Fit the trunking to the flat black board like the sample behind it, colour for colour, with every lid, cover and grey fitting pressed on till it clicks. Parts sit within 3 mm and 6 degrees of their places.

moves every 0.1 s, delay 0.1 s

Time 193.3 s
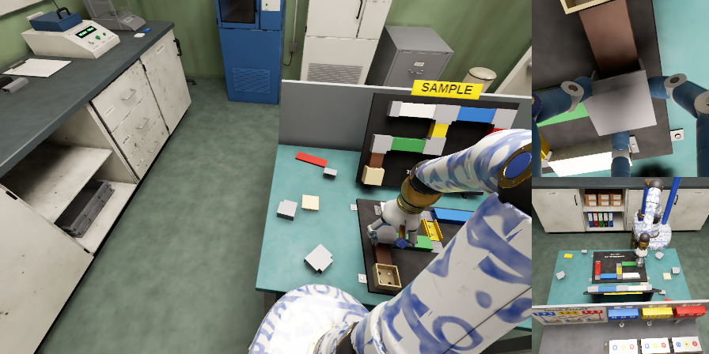C549 R587658330501600501441500581051t500466646i529516646m471517646e563537277

hold
R500501502500501500500
R500502503500502500500
R499502502
Rm523485489
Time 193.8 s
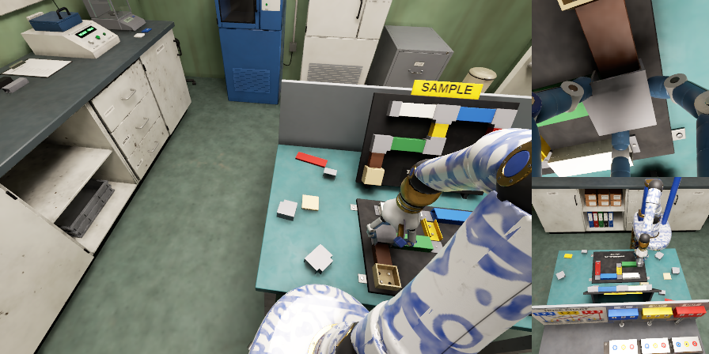C549 R587659331501600501442500582051t500466646i529516646m471517646e563538278

R500502500
R500504500
R500505500
R500505500
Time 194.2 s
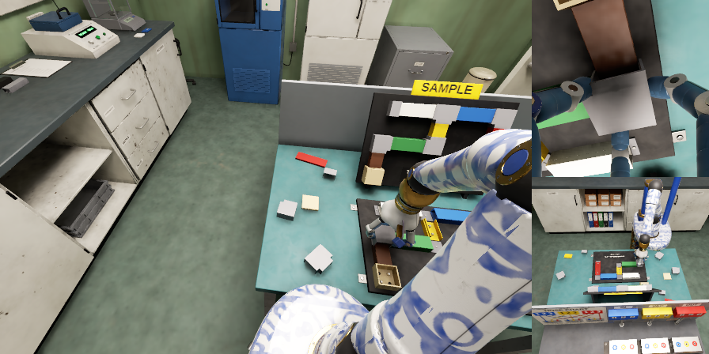C549 R587660331501600501442500582051t500466646i529516646m471517646e563538279

hold
hold
hold
R500504500
